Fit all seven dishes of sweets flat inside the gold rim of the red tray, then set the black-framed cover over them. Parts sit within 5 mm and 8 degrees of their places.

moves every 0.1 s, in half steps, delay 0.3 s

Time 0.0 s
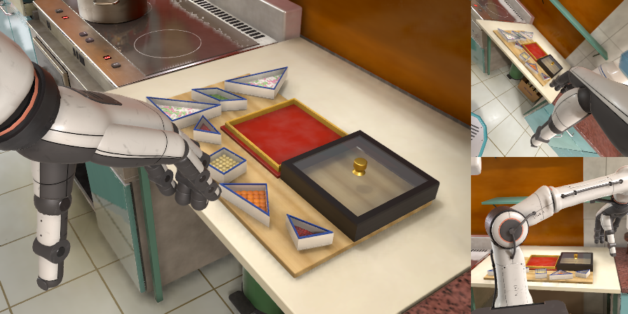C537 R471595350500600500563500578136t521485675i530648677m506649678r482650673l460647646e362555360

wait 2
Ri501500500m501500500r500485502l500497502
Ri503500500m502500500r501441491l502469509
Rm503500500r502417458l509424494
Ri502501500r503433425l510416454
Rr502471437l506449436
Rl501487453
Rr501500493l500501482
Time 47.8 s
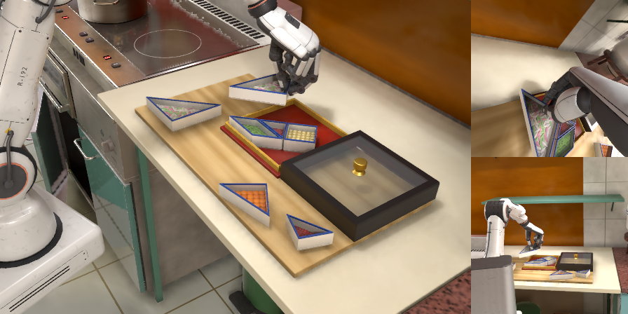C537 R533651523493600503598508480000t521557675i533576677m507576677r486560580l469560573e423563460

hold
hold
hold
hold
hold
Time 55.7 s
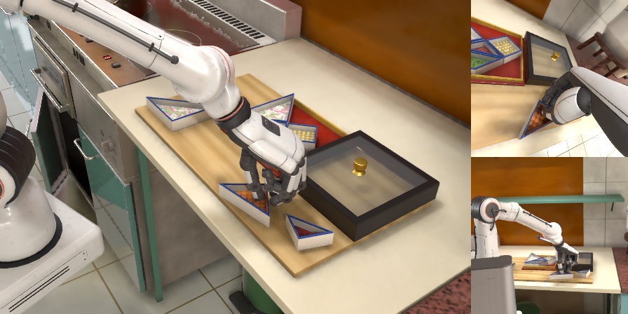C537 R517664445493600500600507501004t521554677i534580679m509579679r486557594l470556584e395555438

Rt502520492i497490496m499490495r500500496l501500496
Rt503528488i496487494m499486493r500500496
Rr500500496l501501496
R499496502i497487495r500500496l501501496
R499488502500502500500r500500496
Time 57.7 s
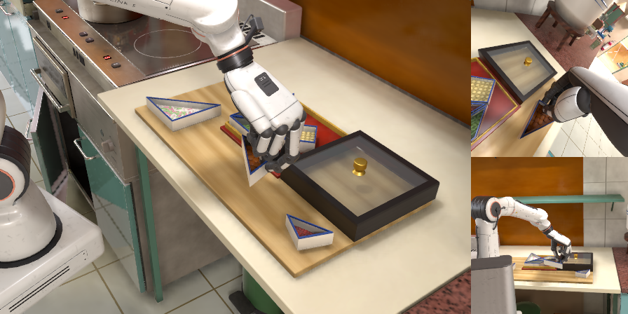C537 R518650454496600505575506434000t521558676i533577678m508576678r486561579l469560572e398555440

R500500515499534502500
R499500517499534502500
R499500517499536502500
R502500516499536502500
R502500516502536501500
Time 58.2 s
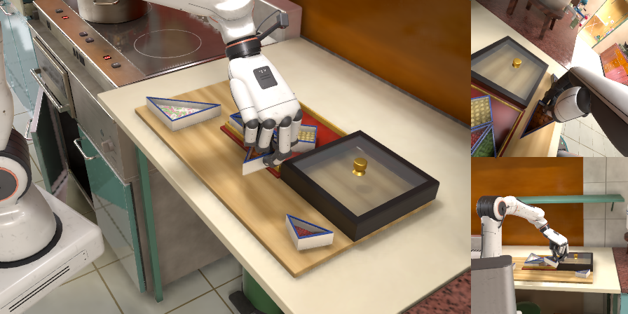C537 R519650459497600507547507412000t521558676i533577678m508576678r486561579l469560572e408556444

R500500515502536501500
R500500515501534503500
R500500515499534502500
R500500515500536500500
R499500517502536501500
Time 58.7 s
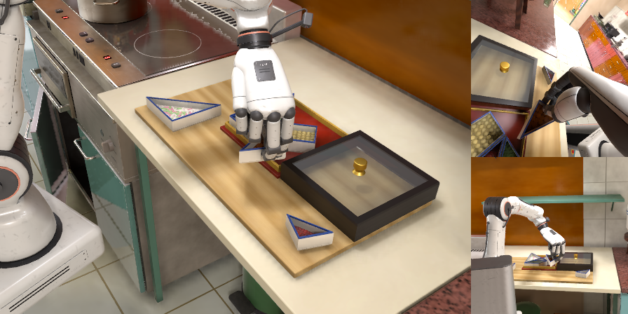C537 R519650464500600508514508401000t521558676i533577678m508576678r486561579l469560572e418559449

R500500515501536503500
R500500515501534503500
R500500515502534501500
R500498515500536500500
R500498515500536500500t502526489i497486494
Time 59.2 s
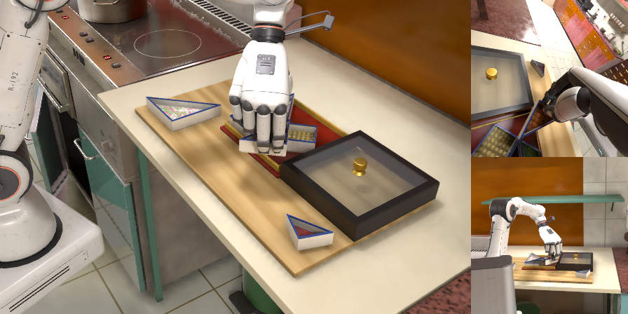C537 R520650469502600507477508403000t521558676i533577678m508576678r486561579l469560572e428563454

R500500515502536501500
R500500515502534501500
R500498515502536501500
R500498515502536501500
R500500515502536501500
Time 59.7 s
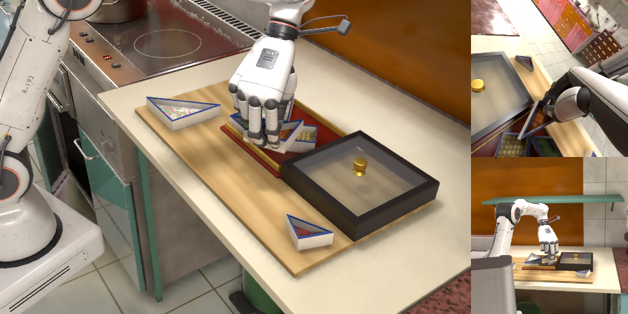C537 R520650473504600506448507415000t520557676i533576678m508576678r486561579l469560572e437569458

R500500515502534501500
R499502513502532501500
R500508511500528500500
R500510506500520500500
R498508504
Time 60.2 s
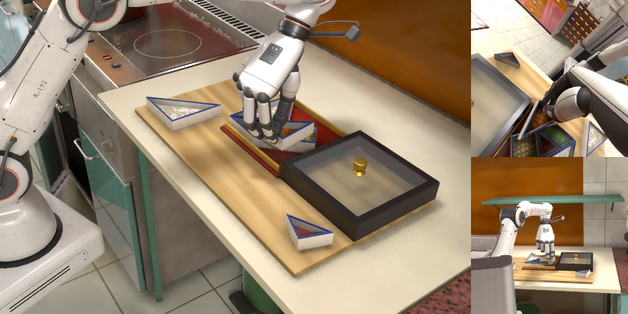C537 R521650477506600505423507437000t520557676i533576678m508576678r486561579l469560572e445574459

R497504501502504501500
hold
hold
hold
hold
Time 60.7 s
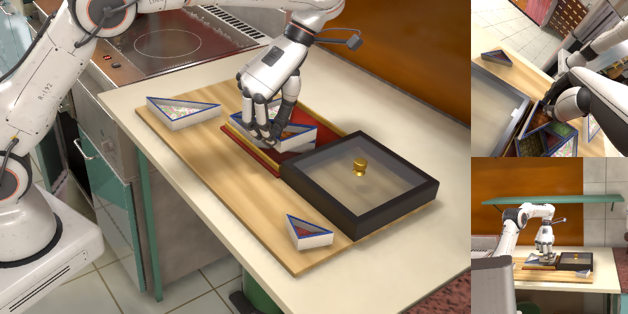C537 R521652478505600504417507445000t520557676i533576678m508576678r486561579l469560572e447576459

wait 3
R497498497
hold
hold
R496498498
hold
hold
R498502499498498499500
R496506498
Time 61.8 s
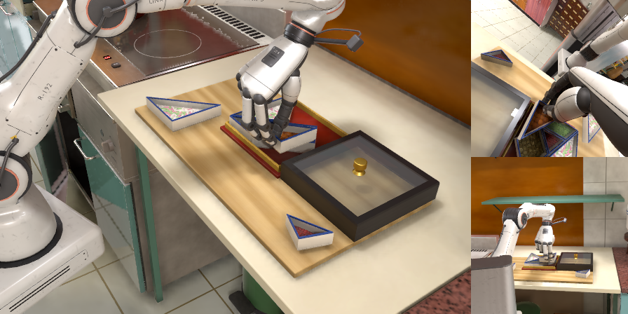C537 R521652478505600504417507445000t520557676i533576678m508576678r486561579l469560572e447575459

R496510498498498499500
R496512498
R497518501
R498522504
R499520502
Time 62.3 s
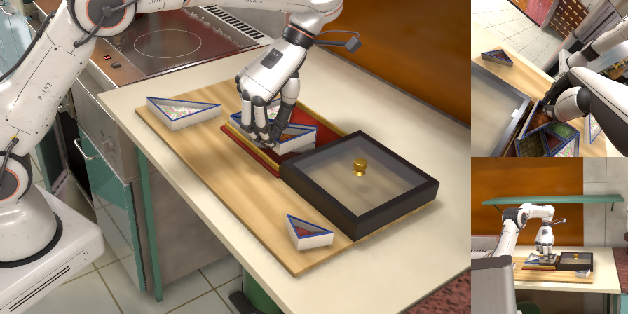C537 R521654478506600503418507444000t520557676i533576678m508576678r486561579l469560572e446576460

R498516499
R498514499
R498514499
R498510499
R498504499
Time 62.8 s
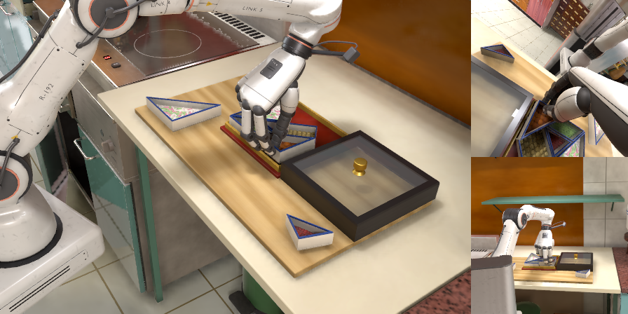C537 R521660478506600503418506444000t520557676i533576678m508576678r486561579l469560572e447577460

Rt501526489i498486494m500488494
hold
hold
hold
hold
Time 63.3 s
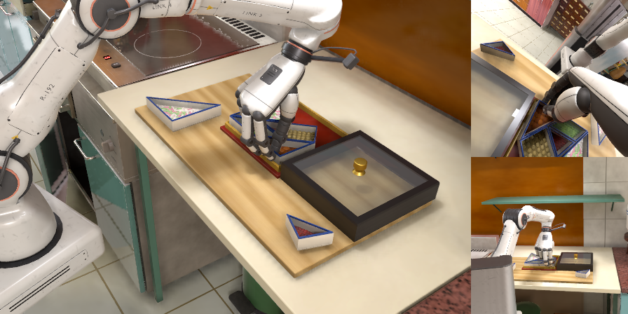C537 R521662478506600503418507444000t520557676i533576678m509576678r486561579l469560572e448577460

Rt500513495i498494497m499494497
R496496498t500501500i499500500m500499500
Rt500499500i500501500m500501500
Rt500499500i500501500m500502500
Rt500499500i501502500m500502500
Rt500498500i500503500m500503500
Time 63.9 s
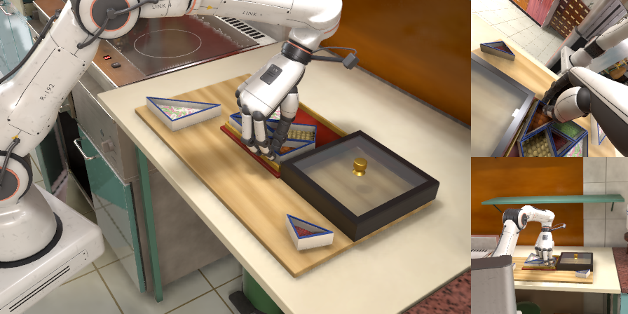C537 R521662478506600503418507444000t520555677i533577678m510577678r486561579l469560572e447577460

R499490497t500496500i500505500m500504500r500498505l501497503
R499482497t501496500l500498504
R498474499r500498510l501497508
R498472499m499501500r500498507l501499505
R499476493500502500500r500500505
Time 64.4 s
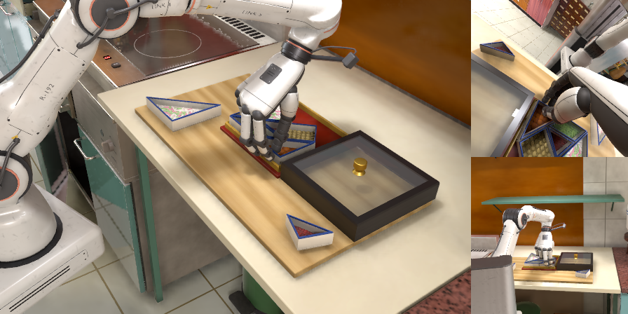C537 R521660478506600503418507443010t521551677i534582678m510582678r486559583l469557575e447576460

R499484482r500500503l501500502
R503490462500506500500r500500503l501499503
R506496440500510500500l500500502
R508498419500514500500r500499502l500500503
R508498408500516500500
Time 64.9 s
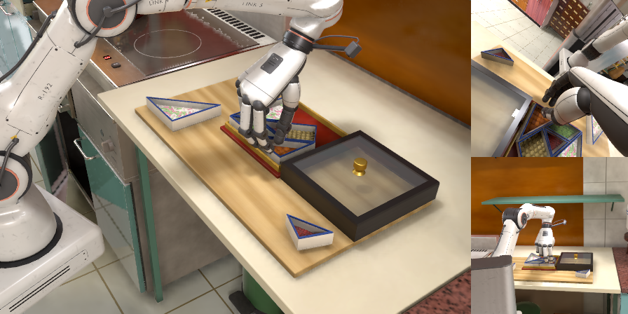C537 R521655476506600503417507445012t521550677i534583678m509583678r486558591l470556581e447575458

R508498402500516500500
R509500400500516500500
R510500404500516500500
R510500404498516499500
R508500402498516499500
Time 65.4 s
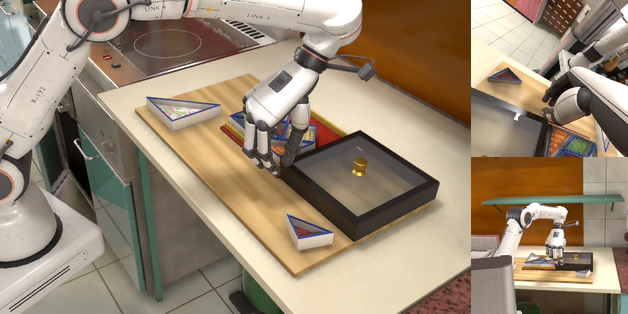C537 R524655452506600503410507457012t521550677i534583678m509583678r486557594l470556585e447574448

R509502406498514499500
R508506419498512499500
R506510438498510499500
R502510464498506499500
R501508483
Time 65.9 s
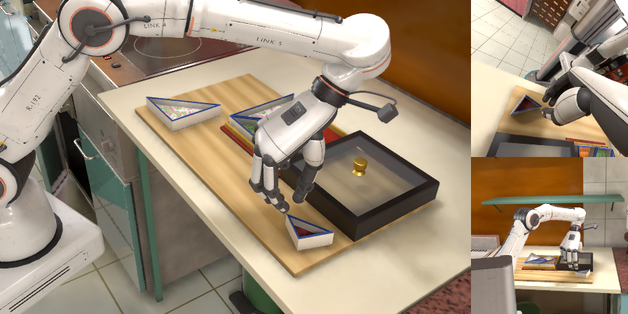C537 R527656427507600503405507470012t521550677i534583678m509583678r486557594l470556585e451576438

R498504495498502499500
hold
hold
hold
hold
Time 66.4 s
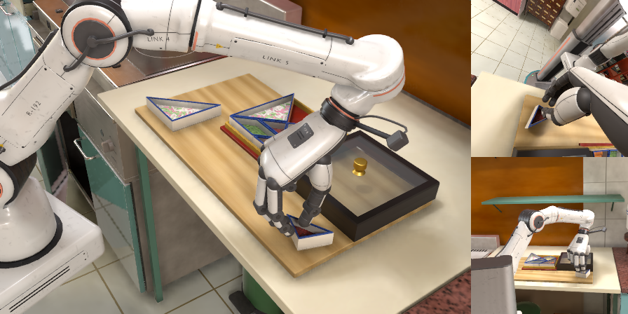C537 R528658419507600502404507474012t521550677i534583678m509583678r486557594l470556585e452577436

hold
hold
R497498501
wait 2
R499502502
R501508503501500503500
R501514503
R499518502
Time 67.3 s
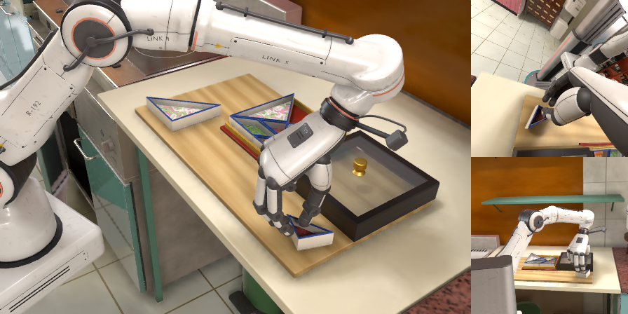C537 R528659419507600502404507474012t521550677i534583678m509583678r486557594l470556585e452577436

R497516501
R497514501
R497508501
R498502499
hold
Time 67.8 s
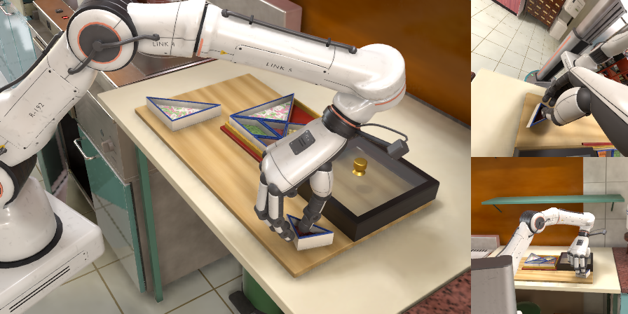C537 R528663420506600502404506474012t521550677i534583678m509583678r486557594l470556585e454578436

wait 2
R497498501t500505500i500496500m500495500
hold
Rt500505500i500496500m500495500
Rt500504500i500496500m500495500
Rt500504500i500496500m500495500
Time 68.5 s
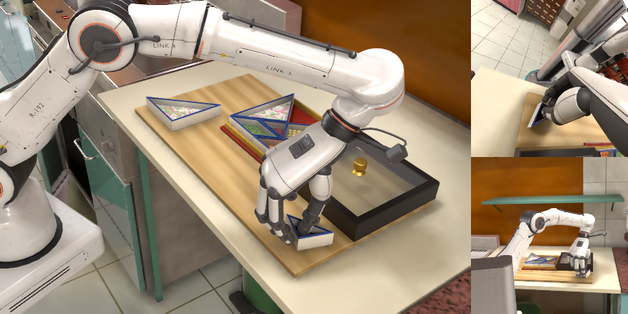C537 R529664420506600502404506474005t521554677i534580678m509579678r486557594l470556585e454578436

Rt500501500i499500500m500499500
Rt501509497i499497499m500497498r500500498l501500498
Rt502518493i498493497m499493495r500500496l501500496
Rt502524491i498489496m499489494r500500496
Rt502522491r500500496l501501496
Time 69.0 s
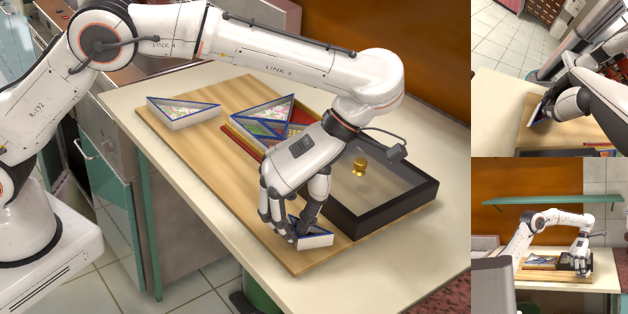C537 R528664420506600502404506474000t522556677i534578678m509576678r486557593l470556584e454578436

R497494501i497489496r500500496l501501496
R497486501m499489495r500500496
R498474504500494500500r500501496l500501497
R501464507498486499500r500501496l500501497
R503456514500480500500
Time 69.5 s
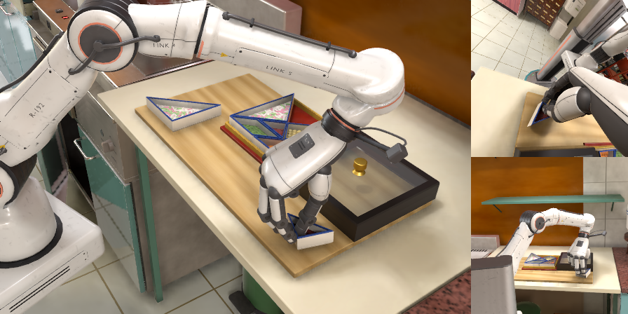C537 R528663420506600502404506474000t521558676i533577678m508576678r486557586l470557578e454578436

R503454519500472500500r499501497l500501497
R503458523500466500500
R504464526500464500500r499502498l500501498
R507478525500464500500
R507488525498464499500
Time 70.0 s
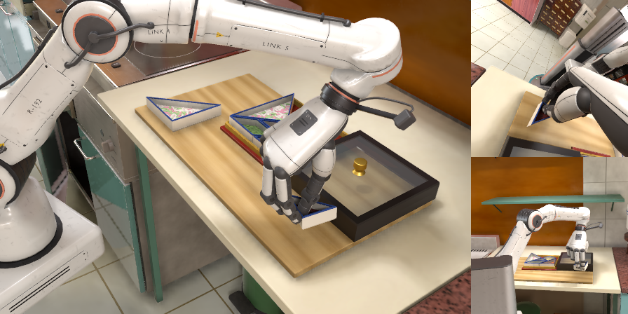C537 R530652424505600503412506454000t521557676i533577678m508576678r486558581l469558573e450575439

R505494524498462499500r500502499
R505498524500464500500
R505498524501464498500
R507498525501464498500
R505498524501464498500
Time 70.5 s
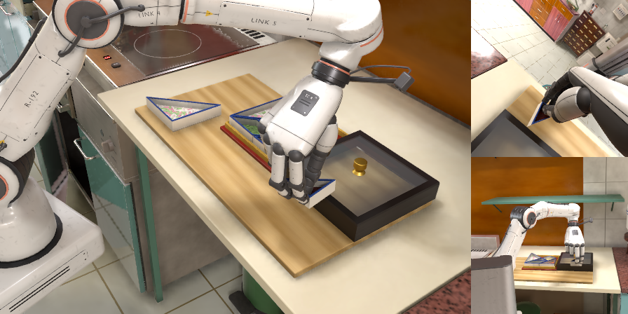C537 R532649431503600505433506426000t521557676i533577678m508576678r486560580l469559572e446572444

R505498524500462500500
R505496524500464500500
R505496524501464498500
R507498525501462498500
R505498524501464498500
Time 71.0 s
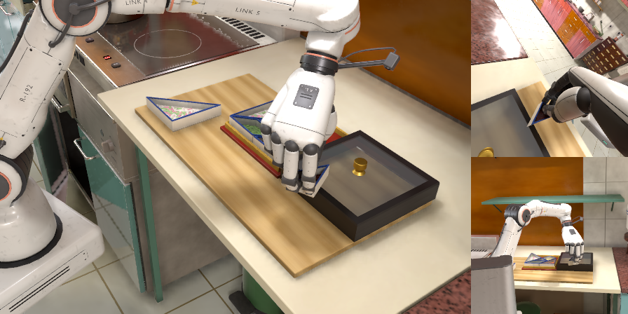C537 R534649437501600506462506408000t521557676i533577678m508576678r486561580l469559572e440569447

R505498524501466498500t501521492
R506496522501464498500
R505498524500464500500
R505498524501464498500
R505498524501464498500
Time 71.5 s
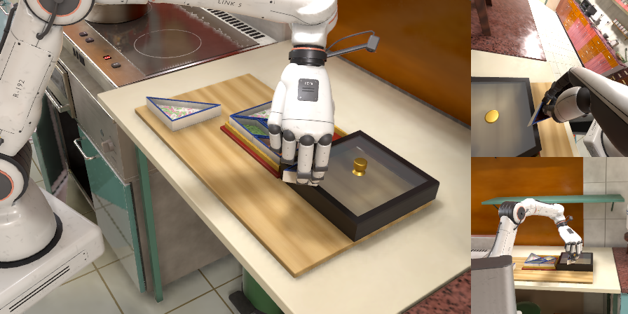C537 R536649444499600507497507400000t521557676i533577678m508576678r486561580l469559572e434565448

R505496524501464498500
R507496525501464498500
R508496523501464498500
R506498522501464498500
R505498524501464498500
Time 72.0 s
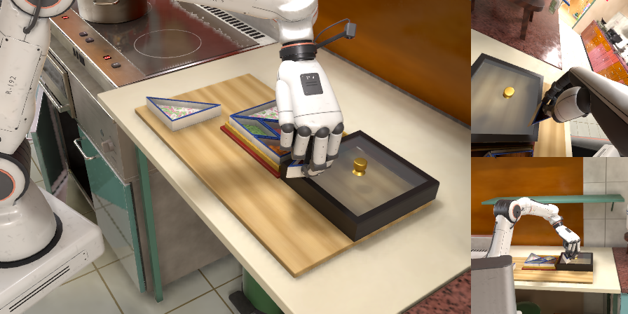C537 R539649452497600506535507406000t521557676i533577678m508576678r486561580l469559572e428562448

R507498525503462499500
R505498524502464501500
R506496522501464498500
R507498525501464498500
R505498524503464499500
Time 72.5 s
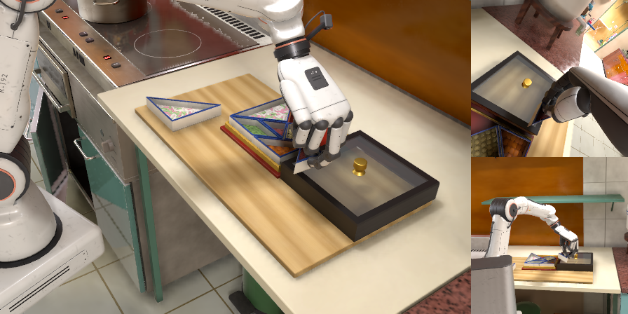C537 R541649458494600505565508424000t521557676i533577678m508576678r486561580l469559572e423560447

R505498524503464499500
R506496522501464498500
R508498523501464498500
R506498522503464499500
R506498522503464499500
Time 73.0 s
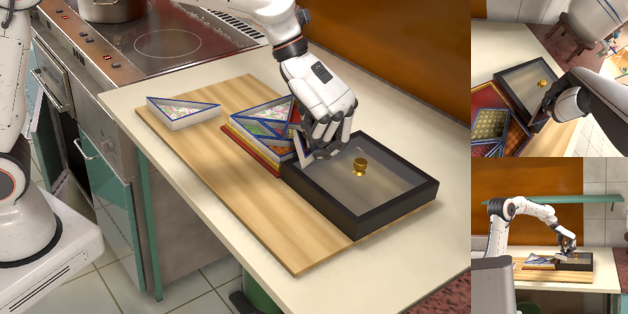C537 R543649464493600503585507448000t521557676i533577678m508576678r486561580l469559572e420559446

R506498522503464499500
R505498524502464501500
R507498525502464501500
R507498525503462499500
R506498522503464499500
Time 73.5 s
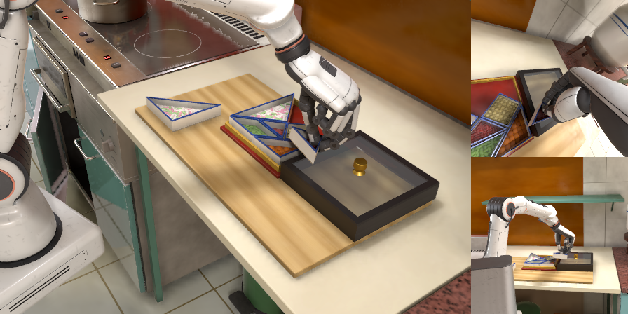C537 R545649472492600500598508484000t521557676i533577678m508576678r486561580l469559572e419559445

R506498522503464499500
R508500523503464499500
R505500524502464501500
R505498524502464501500
R507498525503464499500
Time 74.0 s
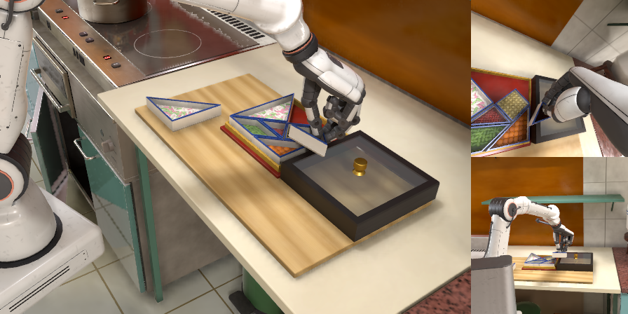C537 R547649478493600498598508516000t521557676i533577678m508576678r486561580l469559572e422560445

R505498524504464502500
R505498524504464502500
R505500524502462501500t500520493
R505498524502464501500
R505498524504464502500
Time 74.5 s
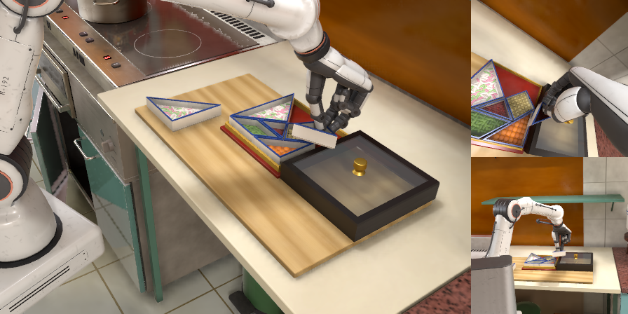C537 R549649485493600496587508549000t521557676i533577678m508576678r486561580l469559572e428562445

R505498524504464502500
R506498522502464501500
R505498524502464501500
R505500524502464501500
R505498524502464501500
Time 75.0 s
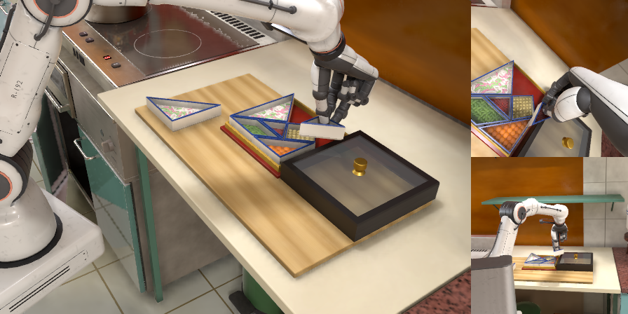C537 R551649491495600494565508576000t520557676i533577678m508576678r486561580l469559572e437566446

R505498524502462501500
R505500524502464501500
R504504521502468501500
R504506517502474501500
R502508512502480501500
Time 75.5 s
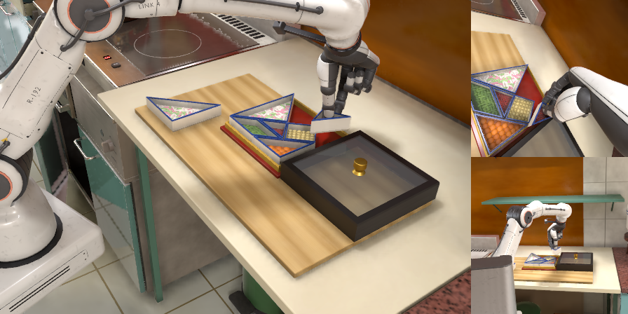C537 R553649498497600493534508594000t520557676i533577678m508576678r486561580l469559572e448574449

R500508506502488501500
R497504503
R497500501
hold
hold
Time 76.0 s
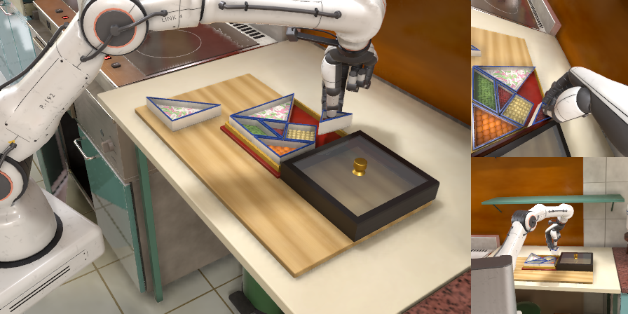C537 R554651501498600493519507598000t520557676i533577678m508576678r486561580l469559572e453579450

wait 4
R497498497
hold
hold
hold
R496498498504498500500
R497498497509496499500
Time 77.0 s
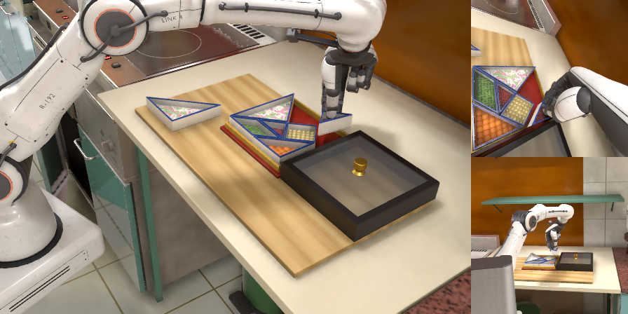C537 R554652501498600494519507598000t520557676i533577678m508576678r486561580l469559572e453579450

R495496496511496500500
R495496496513496501500
R495498496513494501500
R497498497511496500500
R496498498506498500500
